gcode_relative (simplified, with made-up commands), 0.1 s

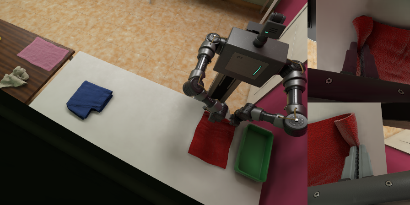R 370 -39 50, -48 0 -88, -88 0 48, 3. L 360 120 34, -10 0 -100, 100 0 -10, 8. Base. Camera 1048 -227 1272, -41 -20 -89, -45 90 1

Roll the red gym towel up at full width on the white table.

T1 G91 G1 X0.6 Y0.2 Z-0.3 A0.0 B0.3 C0.0 S0.0
T2 G91 G1 X2.3 Y-0.1 Z2.0 A0.0 B4.0 C0.0 S4.5
